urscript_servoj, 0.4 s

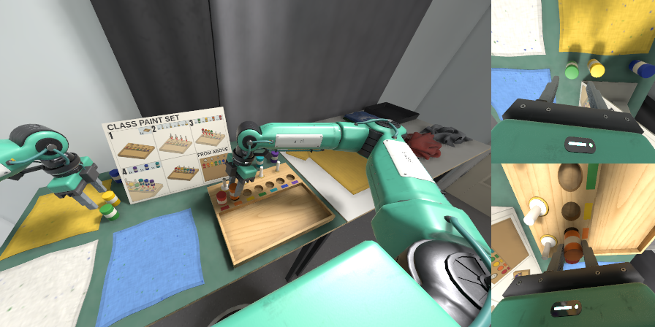R joints 86 49 -87 118 -85 77 148, 494 -143 77, -4 27 -96, -98 -18 -1, 34. L joints 96 50 -94 99 -86 90 129, 604 274 111, 1 -1 -100, 99 -17 1, 56. Torso joints 572. Base. Camera 133 -33 531, 69 -29 -66, -39 -92 0
servoj([1.4948, 0.8521, -1.5150, 2.0592, -1.4787, 1.3485, 2.5817]) # right
rq_move(176) # right
servoj([1.6730, 0.8718, -1.6334, 1.7355, -1.5089, 1.5621, 2.2595]) # left
rq_move(126) # left
set_torso([0.572])
set_base([0.000, 0.000, 0.0000])

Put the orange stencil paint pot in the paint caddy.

servoj([1.4926, 0.8561, -1.5156, 2.0581, -1.4798, 1.3474, 2.5761]) # right
rq_move(179) # right
set_base([0.000, 0.000, 0.0004])
